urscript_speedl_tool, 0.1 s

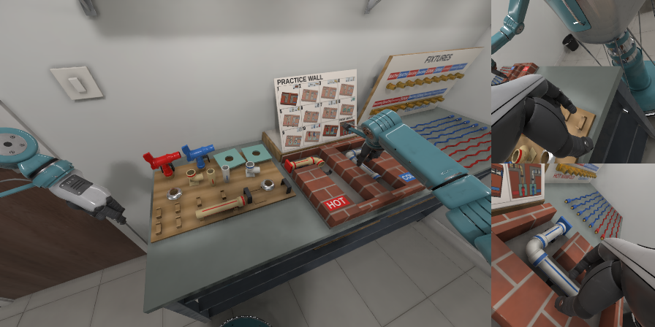R 457 425 467, -1 100 4, 90 -1 44, 20, tips 15 23 124, 15 72 125, 7 43 73. L -342 386 208, -1 100 0, -98 -1 19, 29, tips 15 -17 124, 15 -77 125, 6 -44 74. Base. Head 0 43. Camera 509, 0 68 73, 100 0 0

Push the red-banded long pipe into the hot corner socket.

speedl(in_tool([0.066, -0.255, 0.004, 0.03, -0.02, -0.72]), a=5) # right
rq_move(199) # right
set_thumb([0.000, 0.000, 0.000]) # right
set_index([0.000, 0.000, 0.000]) # right
set_middle([0.000, 0.000, 0.000]) # right
speedl(in_tool([0.000, 0.000, 0.000, 0.00, 0.00, 0.00]), a=5) # left
rq_move(179) # left
set_thumb([0.000, 0.000, 0.000]) # left
set_index([0.000, 0.000, 0.000]) # left
set_middle([0.000, 0.000, 0.000]) # left
set_base([0.000, 0.000, 0.00])
set_head([0.00, 0.00])
